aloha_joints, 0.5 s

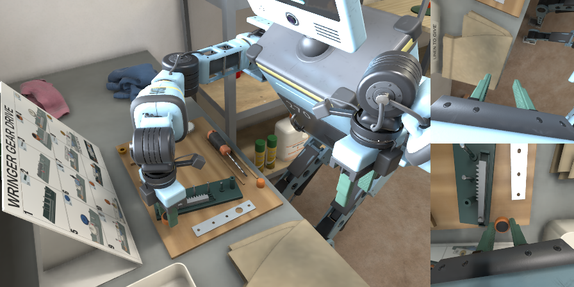R joints 130 -3 -90 54 94 -93 53, 606 38 858, 1 0 -100, -8 100 0, 31. L joints 148 67 -73 123 121 -115 -25, 364 311 1027, 0 0 -100, -100 0 0, 48. Torso joints 282. Base. Camera 766 515 1466, -41 -66 -64, -83 56 -4
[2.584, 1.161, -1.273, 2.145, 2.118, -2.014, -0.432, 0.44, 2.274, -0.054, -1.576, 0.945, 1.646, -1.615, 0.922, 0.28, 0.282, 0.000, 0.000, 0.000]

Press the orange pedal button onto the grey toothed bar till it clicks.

[2.583, 1.161, -1.274, 2.146, 2.117, -2.013, -0.432, 0.44, 2.282, 0.123, -1.579, 1.186, 1.667, -1.614, 0.630, 0.00, 0.283, 0.000, 0.000, 0.000]
